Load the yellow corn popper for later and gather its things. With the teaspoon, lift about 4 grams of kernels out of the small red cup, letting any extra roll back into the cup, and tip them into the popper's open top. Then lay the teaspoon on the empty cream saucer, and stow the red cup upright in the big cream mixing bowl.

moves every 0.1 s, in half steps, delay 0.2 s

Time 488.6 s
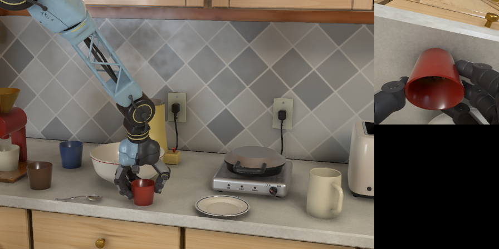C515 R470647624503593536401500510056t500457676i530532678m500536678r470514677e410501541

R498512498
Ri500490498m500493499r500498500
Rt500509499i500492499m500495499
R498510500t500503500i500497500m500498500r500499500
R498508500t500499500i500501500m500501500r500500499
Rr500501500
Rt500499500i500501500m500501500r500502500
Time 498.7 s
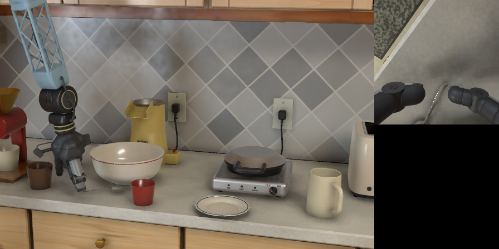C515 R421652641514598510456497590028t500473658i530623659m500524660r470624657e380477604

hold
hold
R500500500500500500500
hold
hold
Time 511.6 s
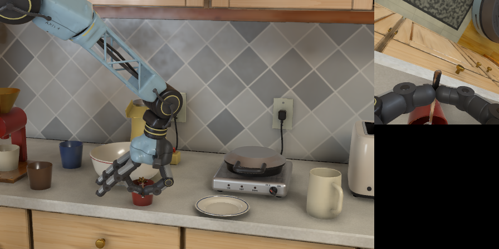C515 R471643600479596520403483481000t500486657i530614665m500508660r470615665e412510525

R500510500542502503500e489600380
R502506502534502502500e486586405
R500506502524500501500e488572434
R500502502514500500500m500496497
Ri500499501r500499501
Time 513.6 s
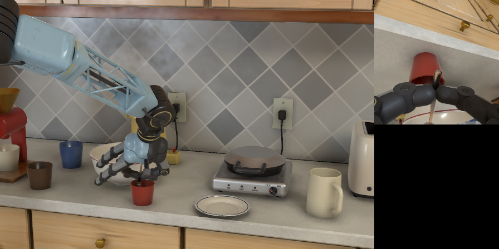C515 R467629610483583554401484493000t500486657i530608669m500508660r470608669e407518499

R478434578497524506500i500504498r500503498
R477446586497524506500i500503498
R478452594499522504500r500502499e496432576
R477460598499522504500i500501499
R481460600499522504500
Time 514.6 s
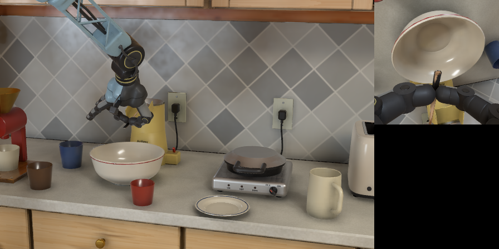C515 R457603655499583555409476534000t500486657i530614666m500508660r470615665e403486536

R484466591499518504500
R486472577499516504500
R488476561500514502500
R493484541500510500500
R494488528500506500500
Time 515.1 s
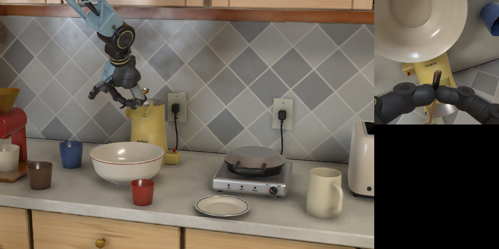C515 R453594678504584554417473549000t500486657i530614666m500508660r470614665e398478556

hold
R499498504
Ri500498501r500499500
Ri500497502r500498501
Ri500496503r500497502
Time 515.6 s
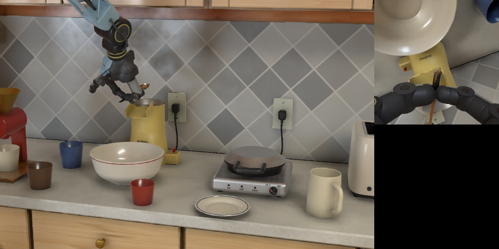C515 R452592683506585553419473552000t500486657i530614666m500508660r470614665e396476560

Ri500497502r500496503
R500498502
R499500510500502500500
R495500522500504500500i500499501r500498501
R491502539498508502500
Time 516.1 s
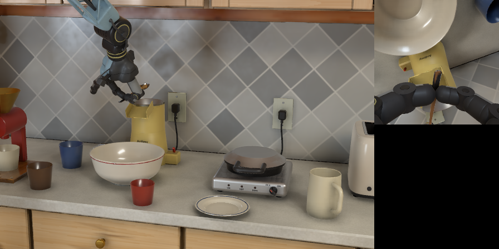C515 R452592683506584553419473552000t500486657i530609669m500508660r470610669e396476561

R489502555498512502500
R487504569498514504500
R487504571499516504500i500500499r500501499
R487504571499516504500i500502499r500502499
R487502567499514504500i500503498r500503498
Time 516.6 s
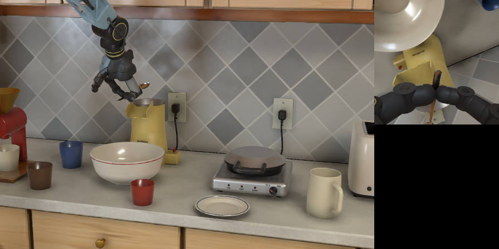C515 R450593696509585551424472559000t500486657i530609669m500508660r470608669e393476575

R488500559501512508500i500504498r500504498
R492498543504512517500i500503498r500503498
R495492526507512525500i500503498r500503498
R496488514510510532500i500502498
R497486508512508536500
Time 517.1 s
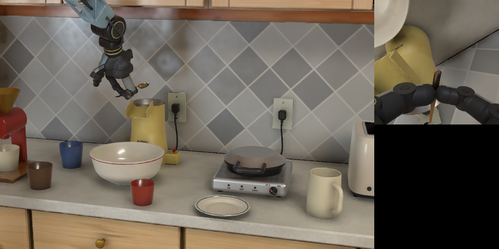C515 R447593710507586551435465567000t500486657i530613667m500508660r470612667e392481585

R499486506513508538500
R501486506513508538500
R501488506513508538500
R503488506513508538500
R505488505513508540500
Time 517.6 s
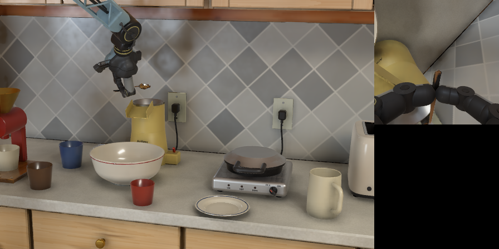C515 R446590713485579560456441567000t500486657i530614665m500508660r470614666e402493579

R505486505513508540500
R506488503513508538500
R508488503513508538500
R510490503513508538500
R512490504513508538500
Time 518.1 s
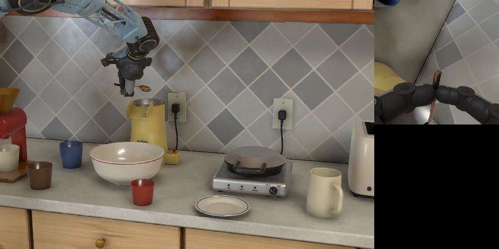C515 R447586714466564569484424563000t500486657i530614665m500508660r470614666e410508575

R512492502513508538500
R514490502511508538500
R516492502511508538500
R514492502512508536500
R512496500512508534500
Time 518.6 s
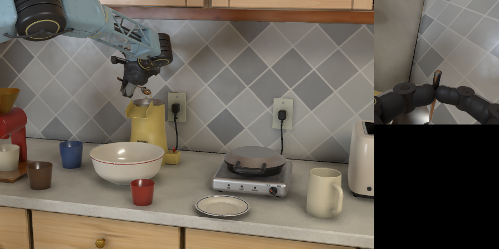C515 R450583715453543577515418555000t500486657i530615665m500508660r470614666e414524573

R510494499511506526500
R508498501506504517500
R504498501503502508500
hold
hold
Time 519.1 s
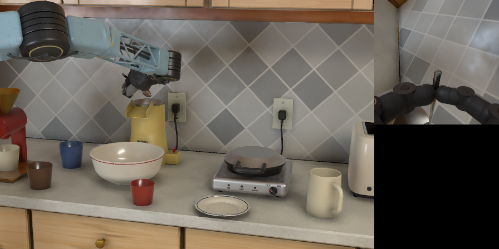C515 R452581715450526583536420547000t500486657i530615665m500508660r470614666e416533573

hold
R499498492500496498500
R499496478499492494500
R501494458497484490500
R502492440496476483500
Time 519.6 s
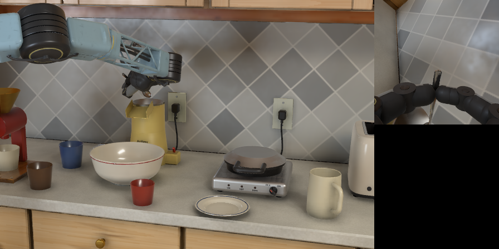C515 R452581714449525582536419547000t500486657i530614665m500508660r470614666e416533572

R504492420493468479500
R506492406491462475500
R509494396491458473500
R509504396489456472500
R509516396487454474500
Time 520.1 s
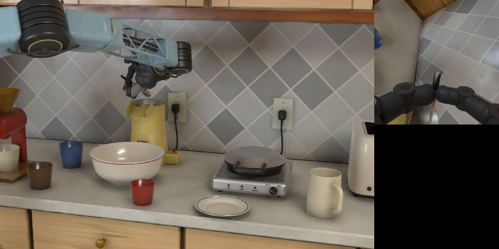C515 R453580695436539566509418556000t500486657i530614665m500508660r470614666e415528572

R511526399487454476500
R513536399485454476500
R515542399483454476500
R515542401483454478500
R515542403485454478500
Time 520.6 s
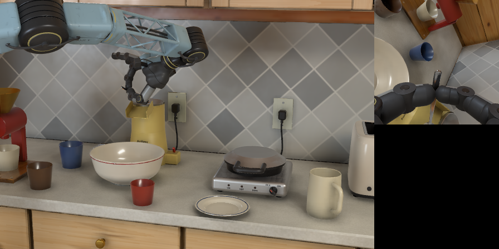C515 R456586669428559536469426560000t500486657i530614665m500508660r470614666e414527577

R515542403485456476500
R517540401483456476500
R517540403483454476500
R518540408485454476500
R518540410485454474500
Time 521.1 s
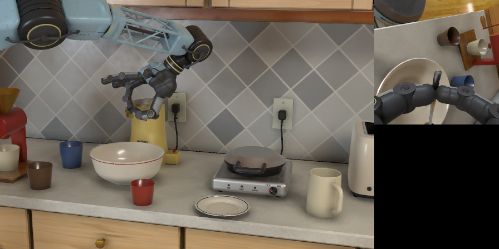C515 R460597643434575501435443550000t500486657i530614665m500508660r470614666e413522576

R518536408485456474500
R517536412483456476500
R517534417483458478500
R515532431479462479500
R511526445474466483500e490478513
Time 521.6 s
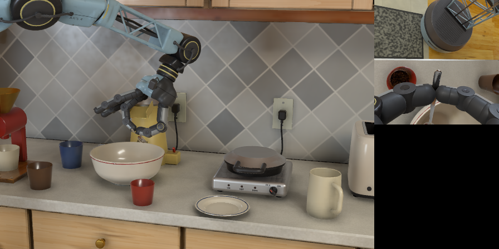C515 R465607619457585469410464525000t500486657i530614665m500508660r470614666e411509571

R508522467465474487500
R509518481461480491500
R505516495456484494500
R502516500454486496500
R501516504458488497500
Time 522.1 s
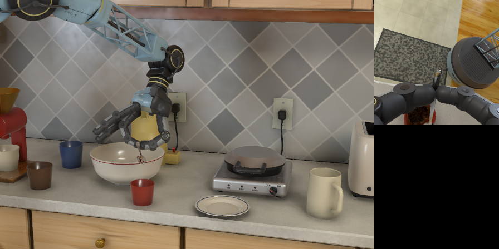C515 R469612608476576440403478510000t500486657i530614665m500508660r470614666e408510581

R501514506464492495500
R499508504474494497500r500501499
R498506502484496498500
R498502500492498499500
R500500500496498499500i500499501r500499501
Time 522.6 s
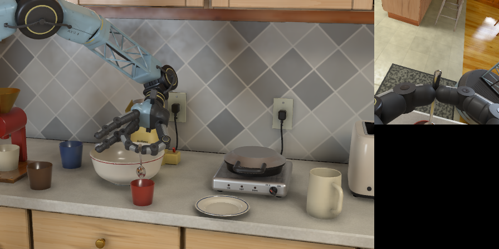C515 R469615608483556419402483509000t500486657i530614665m500508660r470614665e406522596

Ri500497502r500497502
Ri500495503r500495503
R500502500i500495503
R498516500r500497502
R496532501498500500500
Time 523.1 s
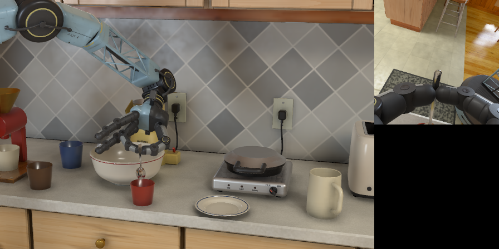C515 R469615608484554417402483508000t500486657i530611667m500508660r470611667e406522597

R494552503
R493564505496500499500
R494564503
R496556501500500498500
R498540498512500500500i500499501e513510479
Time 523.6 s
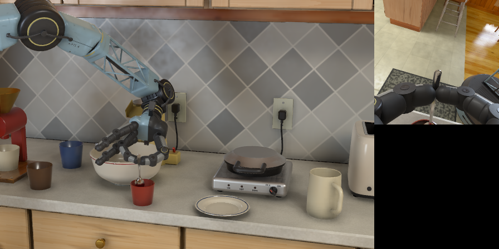C515 R468626609484552416402484509000t500486657i530609668m500508660r470609669e406532600

R501528496524500501500e516476456
R505518495534500500500i500501500
R504516499538500501500r500501499
R506516499540500501500i500501499
R509512495542500501500
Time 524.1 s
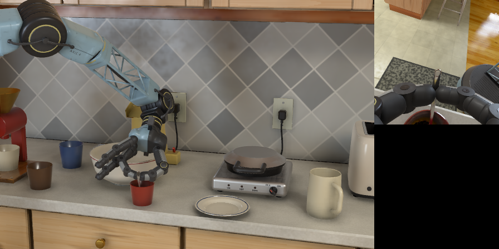C515 R468635609484565426402483506000t500486657i530609669m500509660r470609669e410527590

R508504487542500501500i500499500
R503498480540502503500
R501496478540502503500i500501499r500501500
R501498478542500501500i500503499r500502499
R501502478542500501500i500504498r500502499
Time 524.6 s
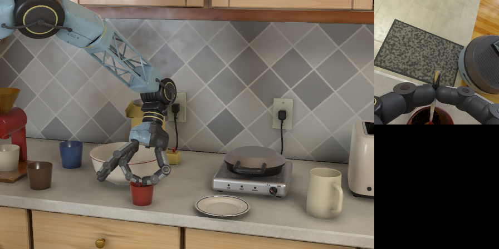C515 R469638607483586452402480500000t500486657i530609668m500508660r470610668e413514569

R501506478542500501500i500503498r500502498e505482386
R503510480540500501500r500503498e503494385
R503510480540500501500i500502499
R502510482542500503500i500502499
R502512482542502503500
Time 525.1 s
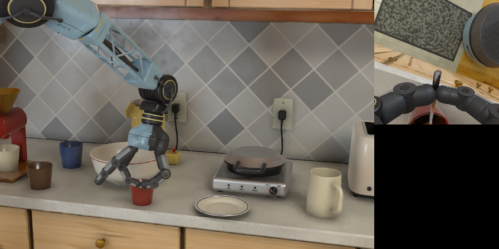C515 R470640603482597484402481492000t500486657i530613666m500508660r470613666e414510542

R504514484542502501500i500503497
R502514488542500501500
R501512494542500501500
R501514496540500503500
R500512500540500503500
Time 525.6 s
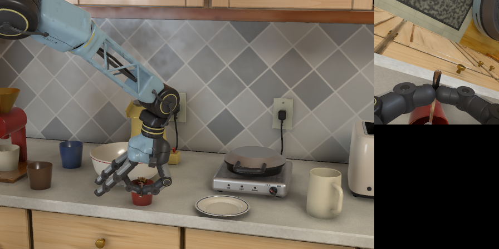C515 R470643600481596519402483486000t500486657i530613667m500508660r470614665e412518516

R500510502540500501500
R500506502534500500500
R500504502526500501500
R500502502
Ri500505496r500499501
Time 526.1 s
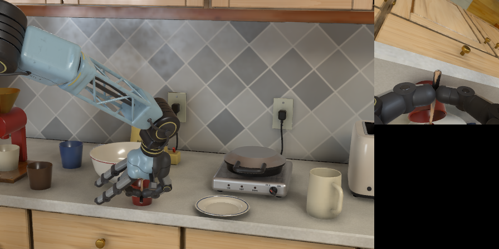C515 R470645601480586548403487481000t500486657i530613667m500508660r470614665e409533497

R500498500502500500500i500504497r500497502
Ri500503497r500496503
hold
Ri500502498r500496502
hold
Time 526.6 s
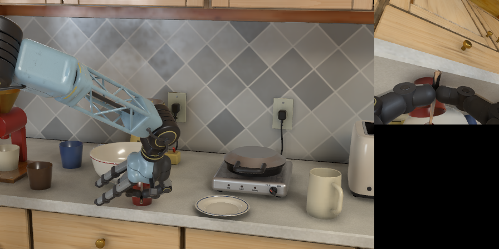C515 R470645601479583551403487481000t500486657i530613667m500508660r470612667e409535496

R500498502500502500500
R497490506500504500500
R494478511500506500500
R491456523498510500500
R488436533498514500500
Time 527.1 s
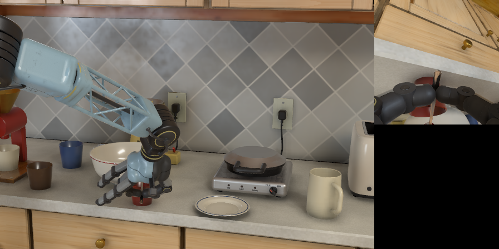C515 R470644602480583552402487482000t500486657i530610669m500508660r470608669e408533496

R482416544498518500500i500505496
R479408552498522502500r500501500
R480408562498524502500i500506495r500502499
R481416570498522502500i500507495r500503498
R481430582498520502500r500503498
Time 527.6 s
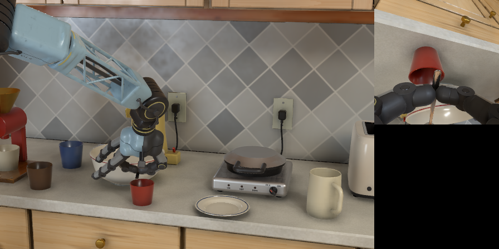C515 R466625612488584552401487498000t500486657i530610669m500508660r470609669e406512500

R480442590498520502500i500507494r500503498
R479452600498520502500r500503498
R480456604500520500500i500503497
R482458607500518500500r500502499
R482460605498518500500
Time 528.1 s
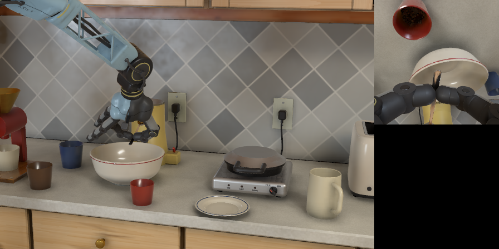C515 R462610634496586552403486517000t500486657i530614666m500508660r470613666e404494518

R482460605498520502500
R482458607498520500500
R482460605498518500500
R482462605498518500500
R483470599498518500500
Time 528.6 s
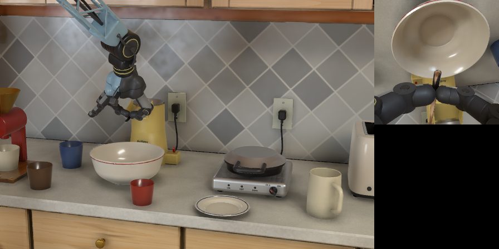C515 R457599661505586550407486534000t500486657i530613667m500508660r470615665e401482544

R486476593498516500500
R487486581498514500500
R491496573498514500500
R489502567498512500500
R489504567498512500500
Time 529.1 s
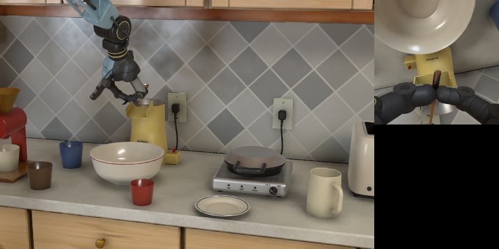C515 R454593685511587547413486547000t500486657i530613667m500508660r470614665e395476567

R492506565500512500500
R490506563500512502500
R491504553501510506500
R490500543502510512500
R492496529505512521500
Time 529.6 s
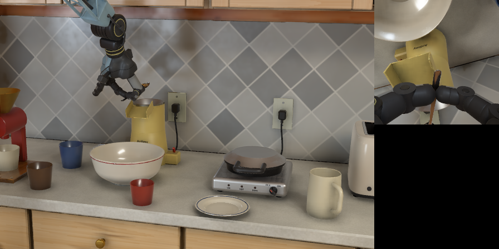C515 R452595702514588545419485556000t500486657i530613667m500508660r470614665e392479583

R491494521507512527500
R492492513510512534500
R493490511512510536500
R495488507511510538500
R495488507509510537500
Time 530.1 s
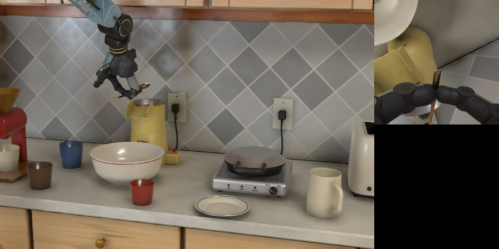C515 R449593709500587549430465563000t500486657i530613667m500508660r470614665e398488582

R497488508509512537500
R499488508511512538500
R501488506511510538500
R499488506512510536500
R501488508510510536500
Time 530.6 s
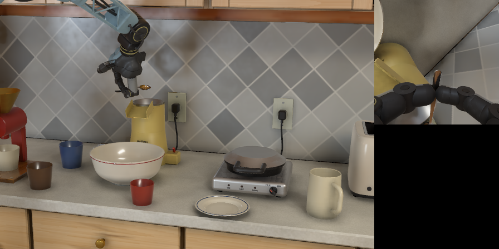C515 R447590711478579557453440564000t500486657i530613667m500508660r470614665e406501577

R501488506509512537500
R505488507511512538500
R507490507511512538500
R507488507511510538500
R507490505511510538500
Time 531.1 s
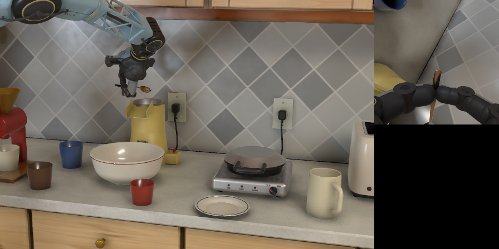C515 R448587713461564567481424562000t500486657i530613667m500508660r470614665e411514575

R509490505511512538500
R512490504510512536500
R512490504510510536500
R512492504510510536500
R512494504510510534500
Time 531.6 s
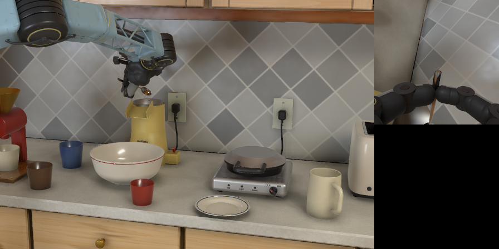C515 R450583715451543575513418556000t500486657i530613667m500508660r470614665e415527574

R510494501508510529500
R506496501507506521500
R504496501504504513500
hold
hold
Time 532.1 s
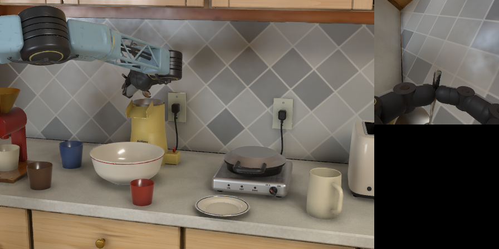C515 R452581715448525581537421548000t500486657i530613667m500508660r470614665e416536573

hold
hold
hold
R501494496
R506490489498498498500
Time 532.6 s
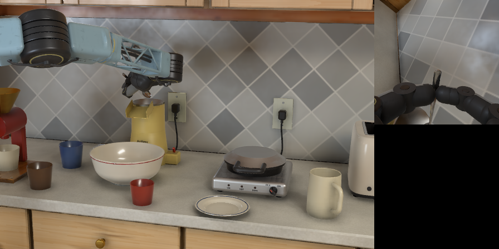C515 R452581715448525582538421548000t500486657i530613667m500508660r470614665e416536573

R516490472495494491500
R528498453492492485500
R541510431489488478500
R552520412485484474500
R559532401484480470500
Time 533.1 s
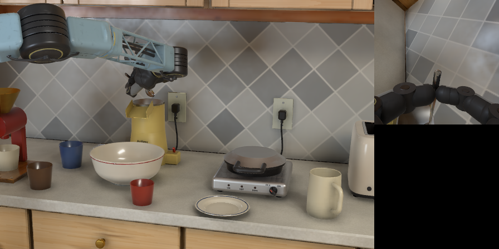C515 R457581706447534578528420554000t500486657i530613667m500508660r470614665e416532571

R560540397482478467500
R560542395480478467500
R560542393480480467500
R560542393480480467500
R560544395480478465500
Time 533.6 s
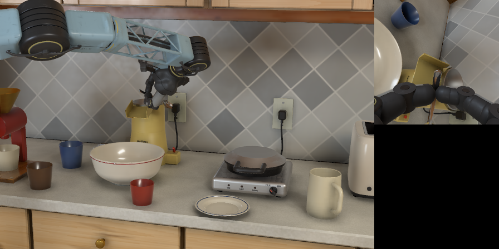C515 R473591680447558562496426567000t500486657i530613667m500508660r470614665e416531572

R560546397480478467500
R557550399480480467500
R556556398482480467500e505500480
R555558400482480467500e505500474
R555564400482482467500
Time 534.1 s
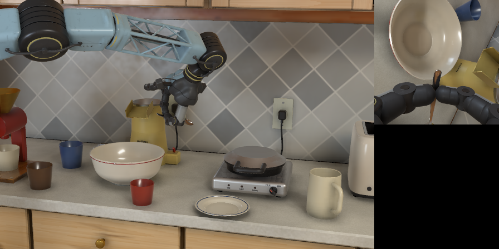C515 R488604653458580543465442574000t500486657i530613667m500508660r470614665e416531569

R555566404482482467500
R553566404482482469500
R553566404482482469500
R553566404482482467500
R553566402482482467500
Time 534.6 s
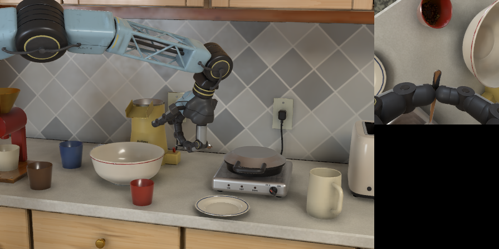C515 R502621628476594525440466573000t500486657i530613667m500508660r470614665e417530562

R551566406484482470500
R547566415485484472500
R539558432487486476500
R527548449490490481500
R516534472494494487500
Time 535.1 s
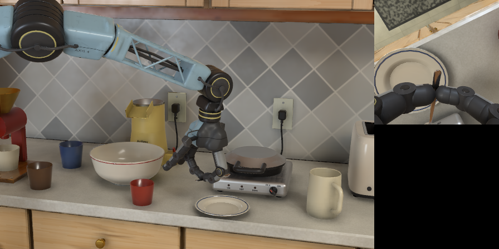C515 R515637605496599510425491565000t500486657i530613667m500508660r470614665e418529554

R508524487
R502510496
R500504498
Ri500504496r500498501
Ri500504497r500497502
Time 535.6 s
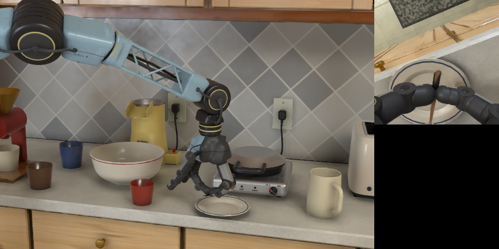C515 R517643600502600507423497563000t500486657i530613667m500508660r470614665e418530553

R500502502i500503498r500496502
R500510500r500496502
R500520500
R500534498
R500542498
R500538498
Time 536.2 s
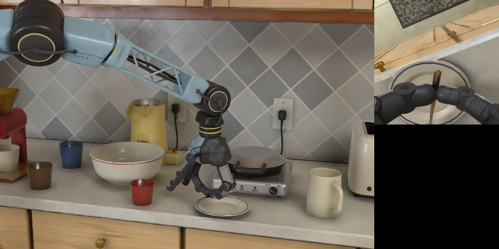C515 R517645600502600507423497563000t500486657i530616665m500508660r470609668e419533553

R500528500
R498518502
R498510502
R500502500
hold
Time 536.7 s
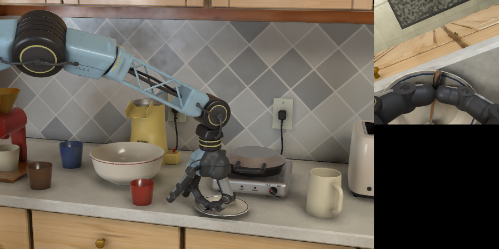C515 R517653600502600507423497563000t500486657i530616665m500509660r470609668e419537554

R500502500r500500501
hold
Rm500497498
Rt500501500m500499500r500499500
Rt500499500m500501500r500500499
Rr500500499
Rt500498500
